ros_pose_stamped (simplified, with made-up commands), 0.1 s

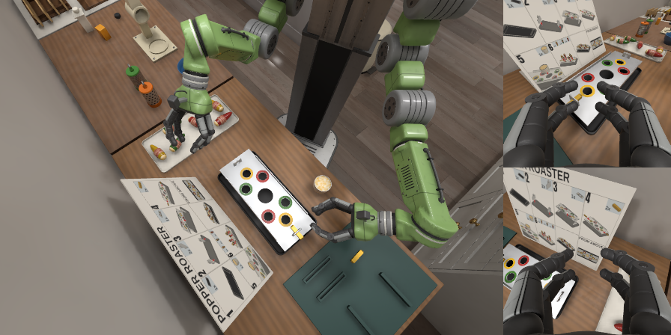R 591 -209 1117, 67 6 -74, 9 -100 0, 40, tips 18 -27 146, 18 28 146, -18 28 147, -18 -28 146. L 593 187 1004, 28 -85 -45, -95 -31 -1, 27, tips 18 22 147, 18 -22 147, -18 -22 147, -18 21 146. Base. Camera 769 95 1674, -32 -20 -93, -46 89 -3
right_pose: {position: {x: 0.5911, y: -0.2090, z: 1.1173}, orientation: {x: -0.932, y: -0.040, z: -0.359, w: 0.016}}
right_gripper: {position: 0.0395}
right_thumb: {thumb_x: 0.0184, thumb_y: -0.0275, thumb_z: 0.1463}
right_index: {index_x: 0.0184, index_y: 0.0280, index_z: 0.1465}
right_middle: {middle_x: -0.0184, middle_y: 0.0281, middle_z: 0.1465}
right_ring: {ring_x: -0.0184, ring_y: -0.0277, ring_z: 0.1465}
left_pose: {position: {x: 0.5932, y: 0.1865, z: 1.0044}, orientation: {x: 0.688, y: -0.503, z: 0.425, w: 0.304}}
left_gripper: {position: 0.0272}
left_thumb: {thumb_x: 0.0184, thumb_y: 0.0217, thumb_z: 0.1466}
left_index: {index_x: 0.0184, index_y: -0.0216, index_z: 0.1467}
left_middle: {middle_x: -0.0184, middle_y: -0.0218, middle_z: 0.1468}
left_ring: {ring_x: -0.0184, ring_y: 0.0212, ring_z: 0.1464}
base: {forward: 0.0000, left: 0.0000, turn_left: 0.000}

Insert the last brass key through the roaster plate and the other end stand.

right_pose: {position: {x: 0.5916, y: -0.2096, z: 1.1169}, orientation: {x: -0.932, y: -0.040, z: -0.359, w: 0.016}}
right_gripper: {position: 0.0398}
right_thumb: {thumb_x: 0.0184, thumb_y: -0.0277, thumb_z: 0.1463}
right_index: {index_x: 0.0184, index_y: 0.0283, index_z: 0.1466}
right_middle: {middle_x: -0.0184, middle_y: 0.0283, middle_z: 0.1466}
right_ring: {ring_x: -0.0184, ring_y: -0.0280, ring_z: 0.1465}
left_pose: {position: {x: 0.5987, y: 0.2102, z: 1.0046}, orientation: {x: 0.724, y: -0.451, z: 0.446, w: 0.272}}
left_gripper: {position: 0.0274}
left_index: {index_x: 0.0184, index_y: -0.0211, index_z: 0.1467}
left_middle: {middle_x: -0.0184, middle_y: -0.0223, middle_z: 0.1469}
left_ring: {ring_x: -0.0184, ring_y: 0.0218, ring_z: 0.1467}
